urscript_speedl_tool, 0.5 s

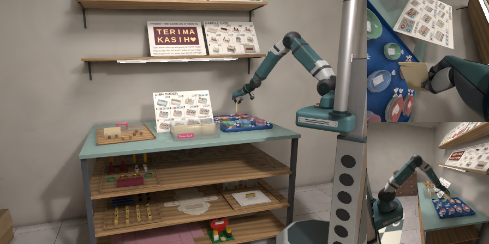R 395 291 1926, 14 75 65, -95 -9 31, 0, tips 15 40 124, 21 51 125, 5 53 125. Base. Camera 466, -1 22 98, 100 3 0

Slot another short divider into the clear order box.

speedl(in_tool([0.151, 0.129, -0.114, -0.23, 0.04, -0.23]), a=5)
rq_move(255)
set_thumb([0.000, 0.000, 0.000])
set_index([0.000, 0.000, 0.000])
set_middle([0.000, 0.000, 0.000])
set_base([0.000, 0.000, 0.000])
